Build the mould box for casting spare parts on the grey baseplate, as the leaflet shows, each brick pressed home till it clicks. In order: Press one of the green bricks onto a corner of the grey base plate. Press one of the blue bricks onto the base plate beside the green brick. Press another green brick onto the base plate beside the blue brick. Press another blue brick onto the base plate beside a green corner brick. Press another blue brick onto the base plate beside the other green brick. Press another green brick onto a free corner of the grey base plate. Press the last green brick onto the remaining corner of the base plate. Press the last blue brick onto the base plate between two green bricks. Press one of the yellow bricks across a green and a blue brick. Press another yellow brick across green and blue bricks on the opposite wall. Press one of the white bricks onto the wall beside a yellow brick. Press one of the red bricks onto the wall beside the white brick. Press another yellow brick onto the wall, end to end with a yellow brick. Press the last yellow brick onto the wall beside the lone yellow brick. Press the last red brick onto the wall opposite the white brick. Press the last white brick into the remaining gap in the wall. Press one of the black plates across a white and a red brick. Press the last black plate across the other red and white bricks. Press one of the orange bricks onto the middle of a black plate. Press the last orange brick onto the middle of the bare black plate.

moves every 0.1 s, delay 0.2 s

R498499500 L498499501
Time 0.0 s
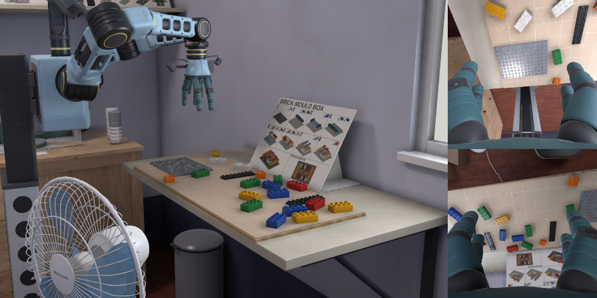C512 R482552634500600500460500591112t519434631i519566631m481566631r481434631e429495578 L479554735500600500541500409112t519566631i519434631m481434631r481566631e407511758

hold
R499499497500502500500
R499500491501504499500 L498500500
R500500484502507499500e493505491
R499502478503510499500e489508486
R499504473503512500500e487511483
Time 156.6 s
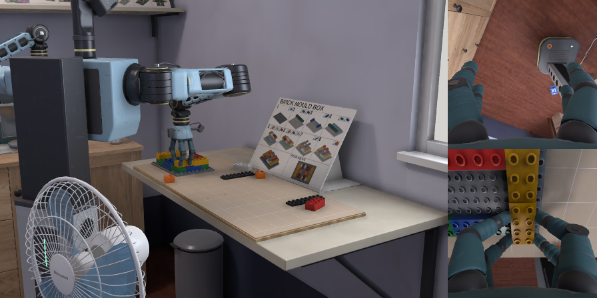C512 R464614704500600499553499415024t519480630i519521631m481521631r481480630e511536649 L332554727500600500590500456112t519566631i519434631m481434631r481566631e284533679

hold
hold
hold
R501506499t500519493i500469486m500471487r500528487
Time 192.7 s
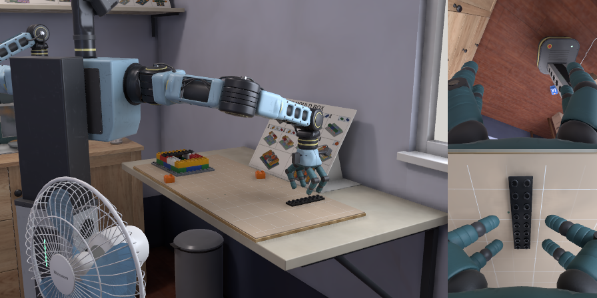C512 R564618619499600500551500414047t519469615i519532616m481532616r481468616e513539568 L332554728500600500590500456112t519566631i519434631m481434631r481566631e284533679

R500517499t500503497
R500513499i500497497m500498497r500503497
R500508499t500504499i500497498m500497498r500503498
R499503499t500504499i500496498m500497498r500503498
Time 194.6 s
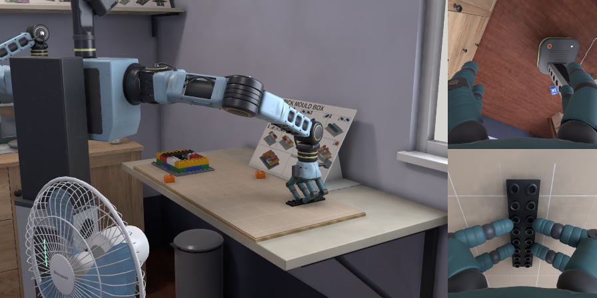C512 R564626619500600500551500414020t519483609i519519609m481518609r481482609e514539571 L332554728500600500590500456112t519566631i519434631m481434631r481566631e284533679

R477453521e493503490
R463457535e497502496
R452466547
R445479555
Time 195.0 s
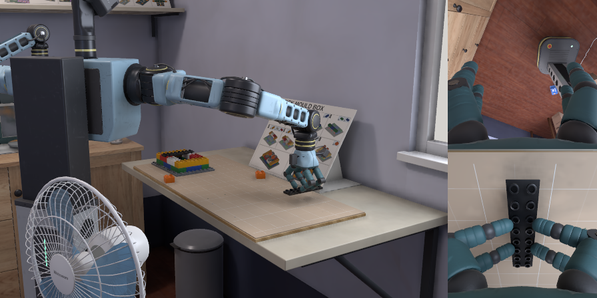C512 R560614624500600500551500414020t519482609i519519609m481518609r481482609e512540567 L333554728500600500590500456112t519566631i519434631m481434631r481566631e284533679

R442488558
R440495559500499501500
R439498559
R438499559
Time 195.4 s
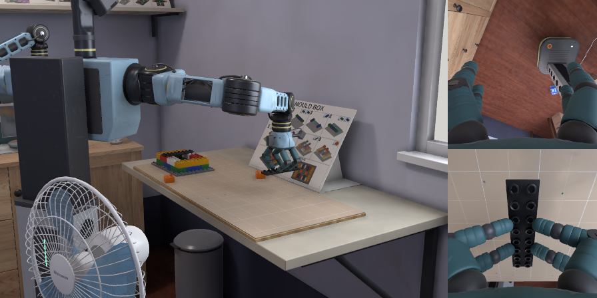C512 R542606642501600500552499414020t519482609i519519609m481518609r481482609e516538574 L332554728500600500590500456112t519566631i519434631m481434631r481566631e284533679

R438500559
R439500559
R439500560e513491568 Le501500500
R438499560e507491574
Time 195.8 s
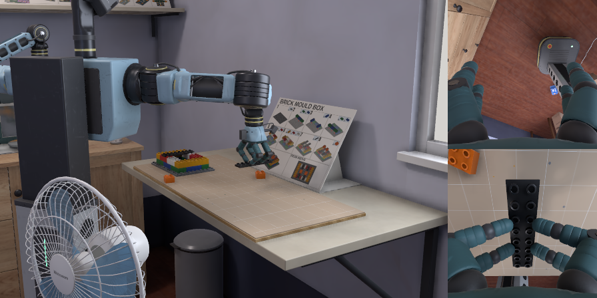C512 R522606663501600499552499415020t519482609i519519609m481518609r481482609e523536591 L332554728500600500590500456112t519566631i519434631m481434631r481566631e284533679

R438499559e500491577
R439499559e493492576
R439500559
R439500559
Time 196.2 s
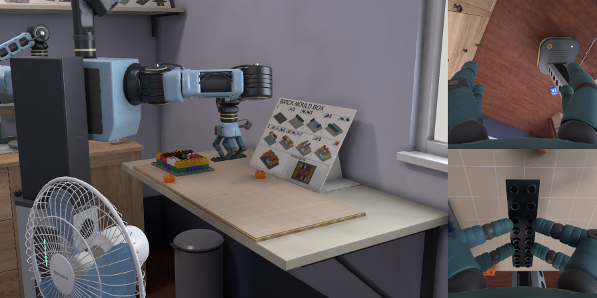C512 R501606684500600499552499415020t519482609i519519609m481518609r481482609e524533617 L332554728500600500590500456112t519566631i519434631m481434631r481566631e284533679

R439500558
R441502556
R445503551502500500500
R456506540
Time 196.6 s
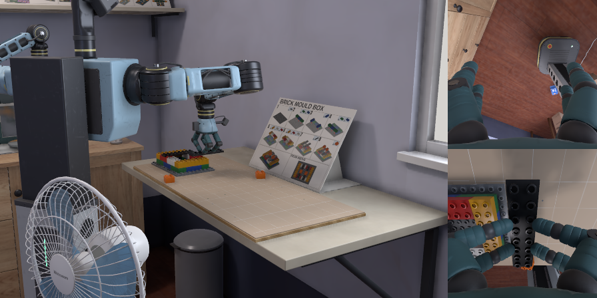C512 R481607704500600499552499415020t519482609i519519609m481518609r481482609e515533643 L332554728500600500590500456112t519566631i519434631m481434631r481566631e284533679

R469507528
R483506515
hold
R498501501
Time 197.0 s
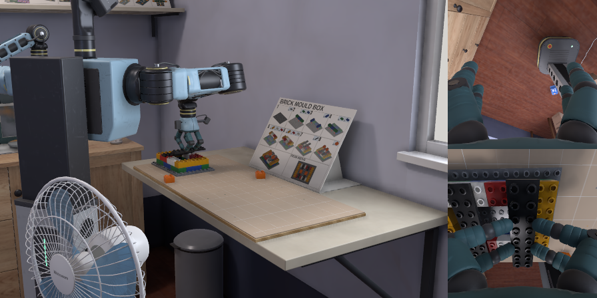C512 R467609718501600499552499415020t519482609i519519609m481518609r481482609e506536655 L332554728500600500590500456112t519566631i519434631m481434631r481566631e284533679

hold
hold
hold
hold
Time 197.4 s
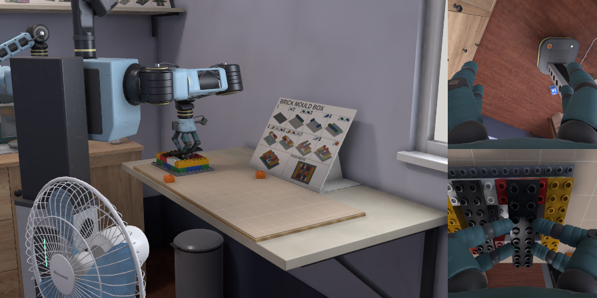C512 R466609719500600500552500415020t519482609i519519609m481518609r481482609e505536656 L332554728500600500590500456112t519566631i519434631m481434631r481566631e284533679

R500504499500499500500
R501509499500498501500
R500510499
R500509499
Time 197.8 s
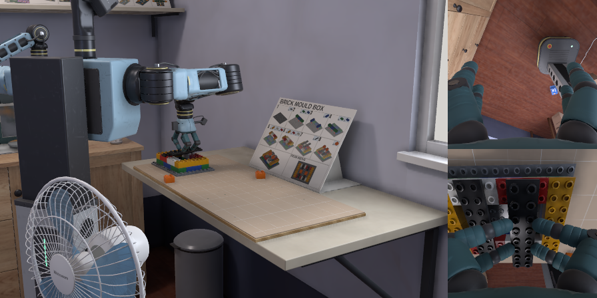C512 R466610719500600500553500415020t519482609i519519609m481518609r481482609e505536656 L332554728500600500590500456112t519566631i519434631m481434631r481566631e284533679

R500507498
R501506498
R501507498500500500500
R501509499
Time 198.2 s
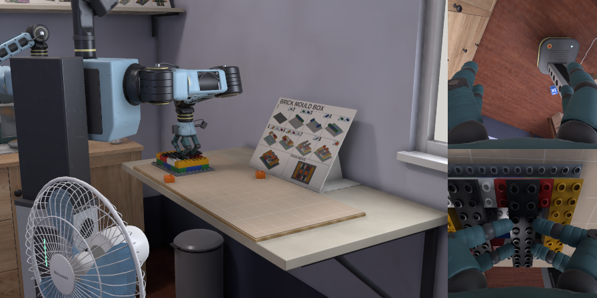C512 R466613719500600500554500416020t519482609i519519609m481518609r481482609e505538656 L332554728500600500590500456112t519566631i519434631m481434631r481566631e284533679

R500512499
R501515499
R501515499
hold
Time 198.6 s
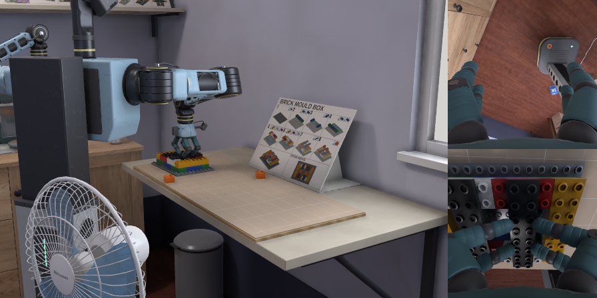C512 R466615719500600500554500416020t519483608i519519608m481519609r481482608e504539656 L332554727500600500590500456112t519566631i519434631m481434631r481566631e284533679

hold
hold
R501506499t500502499i500496499m500496499r500503499
R501501498t500500501i500500501m500500501r500500501
R501499498t500498500i500502500m500502500r500498500
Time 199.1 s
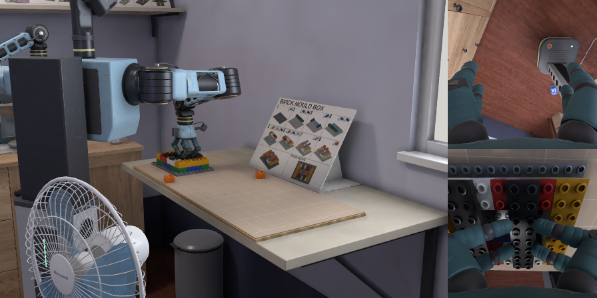C512 R466615719500600500554500416020t519483608i519519607m481519607r481482608e504539656 L332554727500600500590500456112t519566631i519434631m481434631r481566631e284533679

Rt500495500i500504500m500504500r500495500
Rt500490503i500508504m500509504r500491503
R500498498t500491505i500509506m500509505r500491505
R500490498t500494504i500506504m500506504
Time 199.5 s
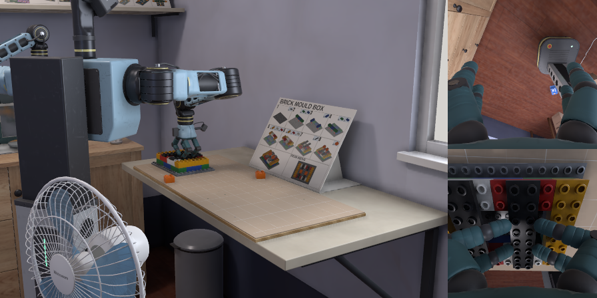C512 R466615719500600500554500416028t519478608i519522608m481522608r481479608e505539656 L332554728500600500590500456112t519566631i519434631m481434631r481566631e284533679

R500480498e501488500
R499469493
R497464487r500499500
R496472481
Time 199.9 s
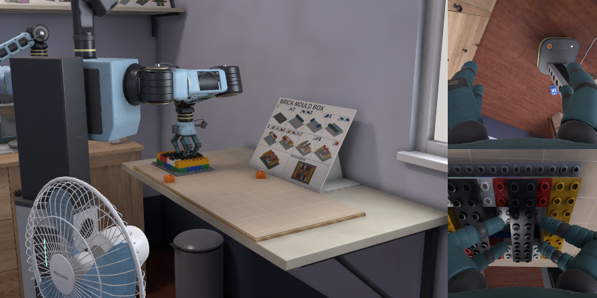C512 R466610719500600500554500416039t519472612i519528612m481528612r481472613e505536655 L332554728500600500590500456112t519566631i519434631m481434631r481566631e284533679

R495485478
R497495483
hold
hold
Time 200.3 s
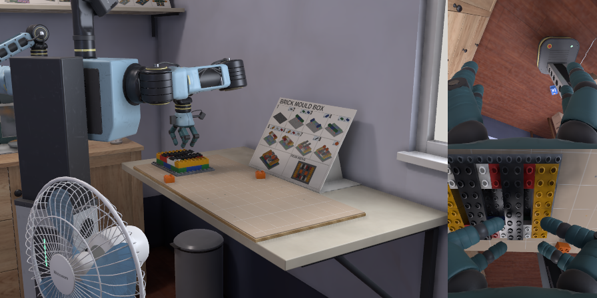C512 R464603713500600500554500416039t519472612i519528612m481528612r481472612e509532652 L332554728500600500590500456112t519566631i519434631m481434631r481566631e284533679

hold
hold
R500499498
Rt500498502i500502502m500502502r500498502
Rt500490511i500510511m500510511r500490511
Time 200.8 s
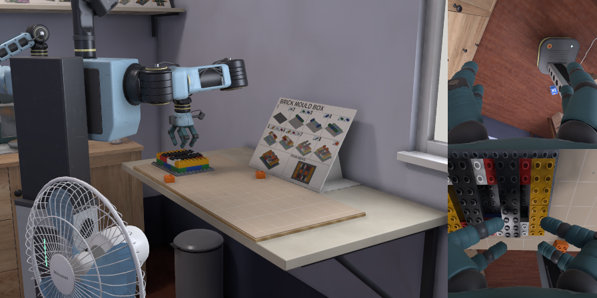C512 R464603712500600500554500416040t519472612i519528612m481528612r481472612e509532652 L332554728500600500590500456112t519566631i519434631m481434631r481566631e284533679

Rt500477518i500524518m500524518r500476518
Rt500469516i500532516m500532516r500468516
Rt500474509i500528510m500528510r500472510
Rr500483503
Rt500493500i500509500m500509500r500492500
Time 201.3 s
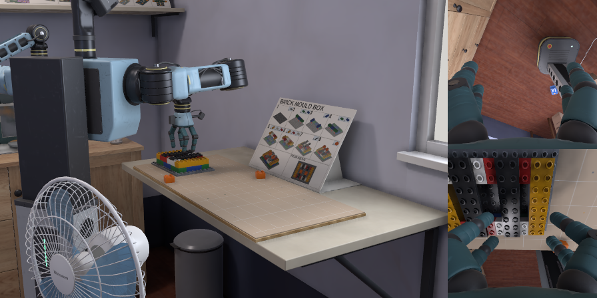C512 R464603712500600500554500416092t519445631i519553630m481553630r481447630e509532651 L332554728500600500590500456112t519566631i519434631m481434631r481566631e284533679

hold
hold
R498496491500496500500t500511500i500488500m500488500r500512500
R496492482500492500500t500512500
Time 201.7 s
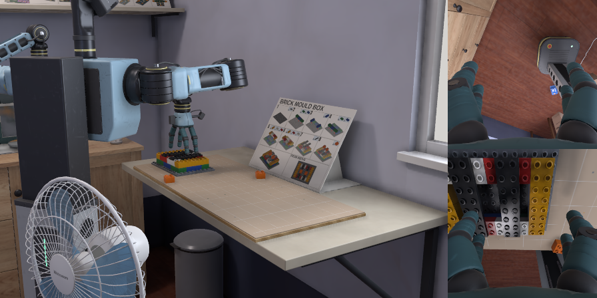C512 R464603712500600500554500416112t519434631i519566631m481566631r481435631e509532651 L332554728500600500590500456112t519566631i519434631m481434631r481566631e284533679

R492491466500486500500t500511500i500488500m500488500r500511500
R488493451500481500500t500510499i500489499m500489499r500510499
R485497438500476500500t500511500i500489500m500489500r500511500
R483502432500474500500t500511500i500489500m500488500r500511500e516497474
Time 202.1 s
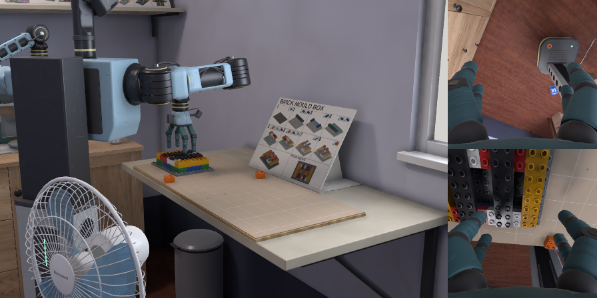C512 R462600703500600500565500424088t519448632i519552631m481552631r481448631e512530647 L332554728500600500590500456112t519566631i519434631m481434631r481566631e284533679

R484512435499474500500t500511500i500488500m500488500r500512500e511501480
R486522444499476500500t500511500i500488500m500488500r500511500
R490526461499481500500t500511500i500488500m500488500r500511500
R495525478499486500500t500511500i500488500m500489500r500512500
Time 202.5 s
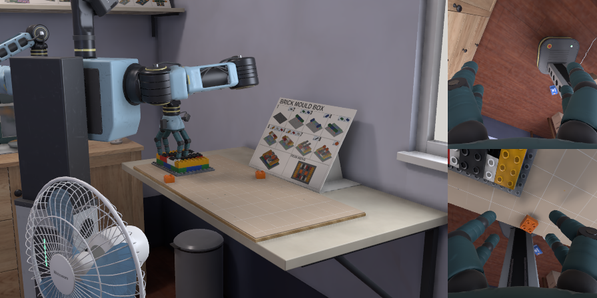C512 R456603681500600501585500447061t519462631i519539631m481539631r481461631e517530639 L332554728500600500590500456112t519566631i519434631m481434631r481566631e284533679

R498517490499492500500t500504499i500494499m500494499r500506499
Rt500513497i500481496m500480496r500520496
Rt500503499i500496499m500496499r500505499
Rt500511497i500485496m500485496r500516496
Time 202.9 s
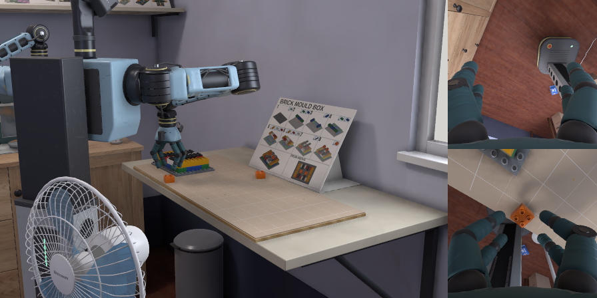C512 R455610676501600500591500458039t519472631i519527630m481527630r481472631e517533638 L332554728500600500590500456112t519566631i519434631m481434631r481566631e284533679

Rt500497502i500506502m500506502r500495502
Ri500506502
R500505499t500501502i500500502m500500502r500500502
R500514498i500497501m500497501
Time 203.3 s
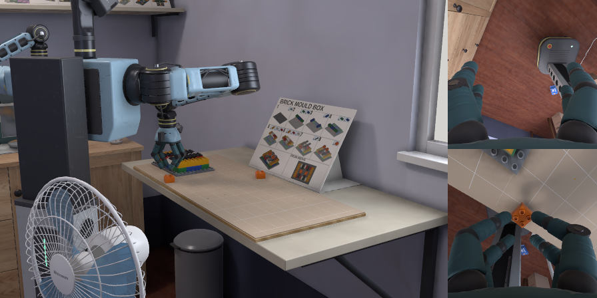C512 R455610676500600500591500458031t519476631i519523630m481523630r481478630e517533638 L332554728500600500590500456112t519566631i519434631m481434631r481566631e284533679

R500521498t500506500r500505500
R500522498t500506500i500495500m500495500r500505500
R500519498t500505500i500495500m500495500r500505500
R500514498t500506500i500495500m500495500r500505500
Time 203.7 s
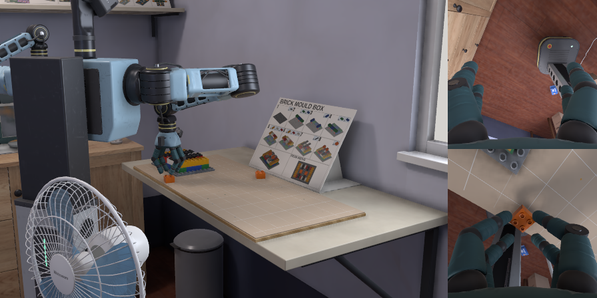C512 R454616676501600500591499458023t519481631i519520631m481520631r481481631e517536640 L332554728500600500590500456112t519566631i519434631m481434631r481566631e284533679

R501509499t500506500i500495500m500495500r500505500
Rt500505500i500495500m500495500r500505500
R500502499t500506500i500495500m500495500r500505500
Rt500502500i500499500m500499500r500501500
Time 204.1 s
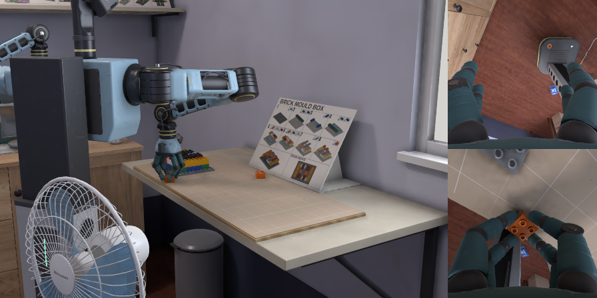C512 R454620676500600500591500458011t519487631i519515631m481514631r481486631e517538640 L332554728500600500590500456112t519566631i519434631m481434631r481566631e284533679

Rt500510495i500485493m500485493r500515493
Rt500519489i500471484m500471483r500527484
R501499499t500525485i500463475m500463475r500535476
R501490499500499500500t499522486i500465476
R501480501t499521487
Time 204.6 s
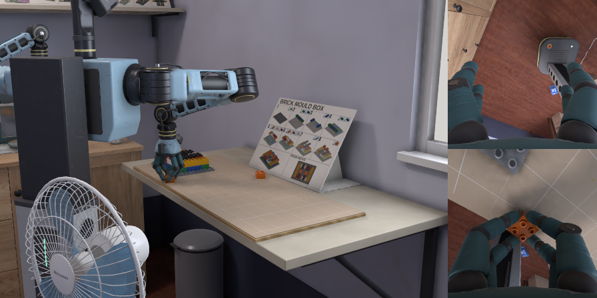C512 R454620676500600500591500458004t519491630i519512630m481512630r481490630e516539640 L332554728500600500590500456112t519566631i519434631m481434631r481566631e284533679

R501466509500497500500m500466477
R501457520500496500500t498520489i500467478
R502457537500494500500e493477512
R502463552500494500500
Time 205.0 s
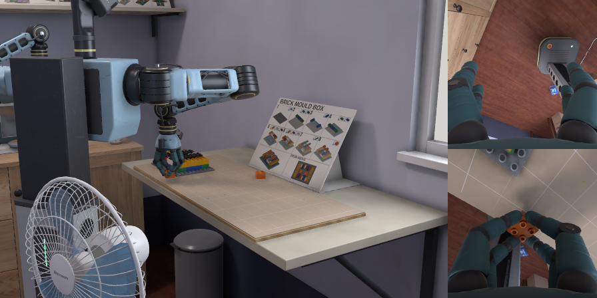C512 R455612678500600500592500460002t520493629i519511630m481511630r481490630e517534640 L332554728500600500590500456112t519566631i519434631m481434631r481566631e284533679

R503474565500494500500
R503484570500494501500
R503493573501493501500
R504498573501493500500
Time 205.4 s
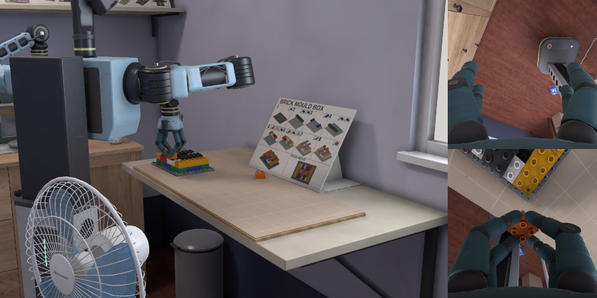C512 R456601696501600499594499467002t520493629i519511630m481511630r481490630e511529649 L332554728500600500590500456112t519566631i519434631m481434631r481566631e284533679

R504502568501494500500
R503504561502495500500
R503507547502496500500t498519490i501466477m501466477r501533477
R502508532502497499500
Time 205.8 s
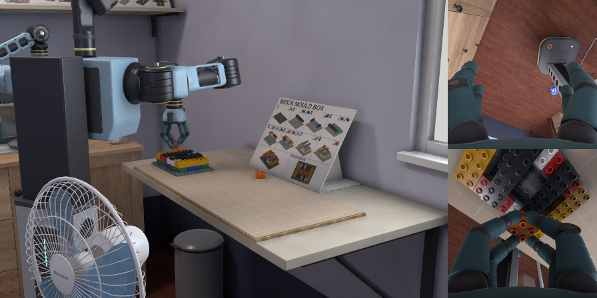C512 R457600721500600498597500474002t520493629i519511630m481511630r481490630e499532661 L332554728500600500590500456112t519566631i519434631m481434631r481566631e284533679

R502506517502498499500
hold
hold
hold
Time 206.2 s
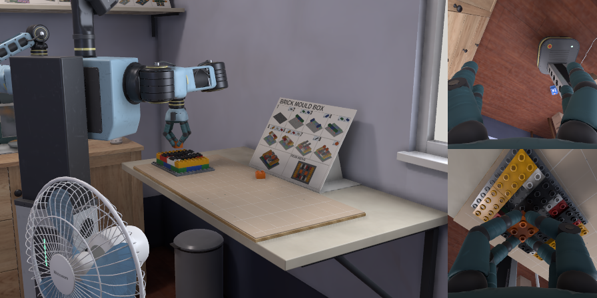C512 R457602732500600499597500477002t520492629i519511630m481511630r481490630e493534666 L332554728500600500590500456112t519566631i519434631m481434631r481566631e284533679

hold
R500504499500499499500
R500508500500498499500
R500510499500498499500i501467477m501466477r501533477
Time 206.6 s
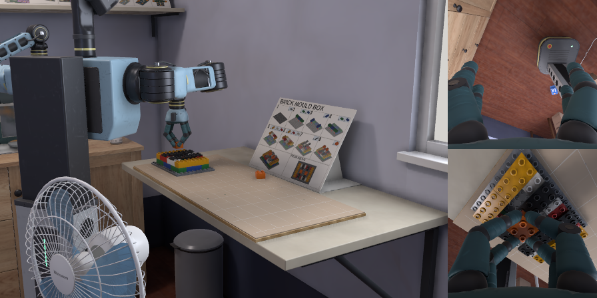C512 R457602732500600500597500478002t520492629i519511630m481511630r481490630e493535666 L332554728500600500590500456112t519566631i519434631m481434631r481566631e284533679

R501509499t497519490i501467477m501466476r501533477
R501507498500499500500i501467477m501466476r501533477
R501506498i501467477m501466476r501533477
R500507499i501467477m501466476r501533477
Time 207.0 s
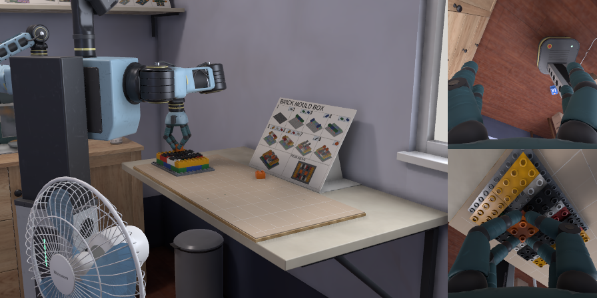C512 R457606733501600500598499480002t520492629i519511630m481511630r481490630e492536666 L332554728500600500590500456112t519566631i519434631m481434631r481566631e284533679

R500508499i501467477m501466476r501534477
R500511499i502467477m501466476r501533477
R500513499i502467477m502466476r502533477
R500512499i502467477m502466476r502533477
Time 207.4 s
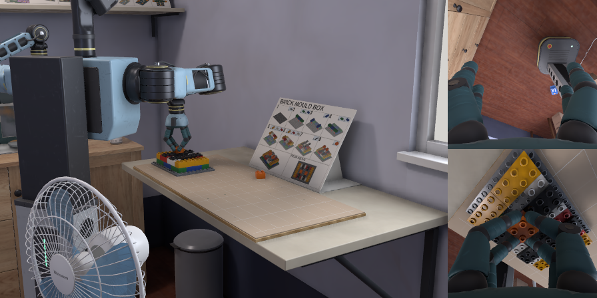C512 R457608733501600500598499480002t520492629i519511630m481511630r481490630e491537666 L332554727500600500590500456112t519566631i519434631m481434631r481566631e284532679

Rt499521488i500467478m500467478
hold
hold
R501506499t499510495i500482491m500481491r500518491
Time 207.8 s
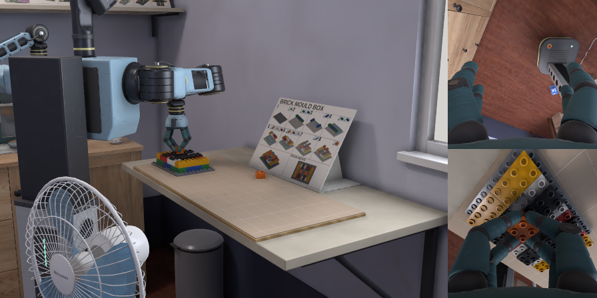C512 R457608733501600500598499480002t520493629i519511630m481511630r481490629e491537666 L332554727500600500590500456112t519566631i519434631m481434631r481566631e284532679

R501501499t499500500i500499500m500501500r500499500
R501500499t499497500i500502500m500502500r500498500
R501499499t499496500i500504500m500504500r500496500
R501491498t499488501i500510500m500510500r500490500
R504482496500501500500t499481501i500517500m500516500r500484500
